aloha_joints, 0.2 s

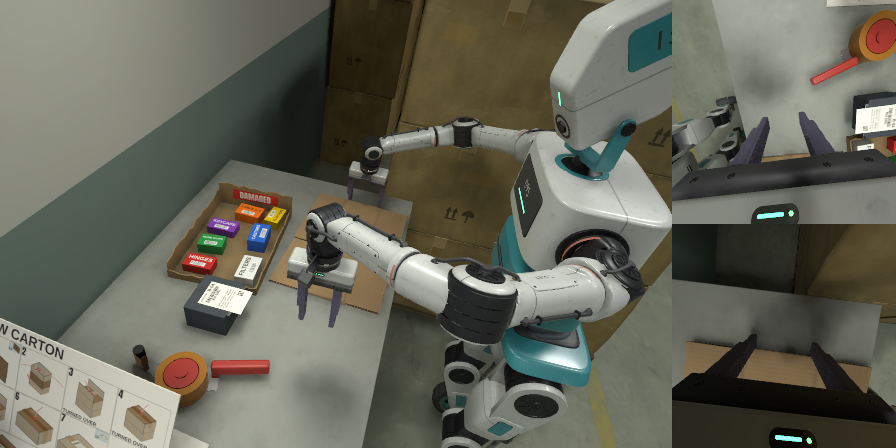R joints 62 51 -77 68 66 -80 -66, 519 -453 14, -1 -21 -98, -100 6 0, 100. L joints 109 40 -118 87 106 -76 -49, 521 253 190, 0 0 -100, 100 0 0, 55. Torso joints 399. Base. Camera 420 826 911, 12 -77 -62, -97 -23 10
[1.907, 0.705, -2.062, 1.511, 1.848, -1.329, -0.862, 0.43, 1.087, 0.882, -1.352, 1.194, 1.144, -1.390, -1.160, 0.78, 0.399, 0.000, 0.000, 0.000]

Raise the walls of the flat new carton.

[1.871, 0.692, -2.063, 1.514, 1.826, -1.296, -0.843, 0.43, 1.087, 0.841, -1.354, 1.255, 1.120, -1.429, -1.076, 0.78, 0.398, 0.000, 0.000, 0.000]
